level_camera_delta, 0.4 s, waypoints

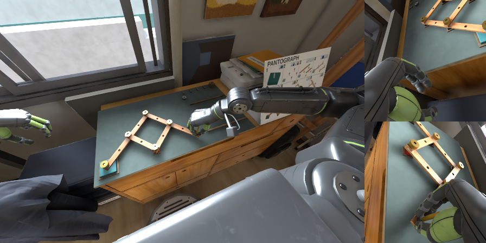R 66 443 295, -1 100 5, -99 -2 15, 6, tips 15 35 125, 23 54 126, 6 59 126, -10 43 56, -22 42 51. L -507 367 224, 0 100 0, -75 0 -66, 33, tips 15 -23 124, 23 -71 126, 6 -70 125, -10 -40 66, -21 -39 59. Base. Head -21 51. Camera 501, 0 78 63, 100 0 0

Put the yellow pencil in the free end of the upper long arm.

R499499500500501501505t500496500i500504500m500503500r500500500l500500500 L500499500500500500499t500500500i500500500m500499500r500499500l501500499 B500500500 E501500
